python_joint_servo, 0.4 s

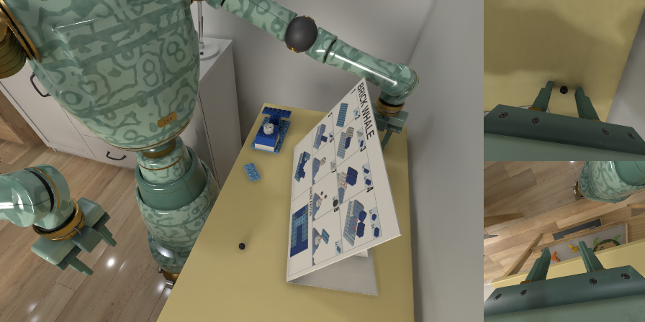R joints 61 73 -75 128 -141 97 6, 347 -314 129, 1 -1 -100, -34 94 -1, 55. L joints 55 34 -35 38 82 -95 -61, 553 453 17, 1 -9 -100, 98 19 -1, 43. Torso joints 338. Base. Camera 741 -243 646, -52 43 -74, 70 71 -7
right.servo_j([1.060, 1.269, -1.311, 2.240, -2.455, 1.698, 0.109])
right.gripper.move(0.055)
left.servo_j([0.966, 0.602, -0.610, 0.657, 1.438, -1.658, -1.058])
left.gripper.move(0.043)
torso.move(0.338)
base.move(0.000, 0.000, 0.000)

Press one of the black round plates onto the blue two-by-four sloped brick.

right.servo_j([1.062, 1.265, -1.311, 2.237, -2.455, 1.702, 0.108])
left.servo_j([0.980, 0.578, -0.614, 0.589, 1.414, -1.612, -1.109])
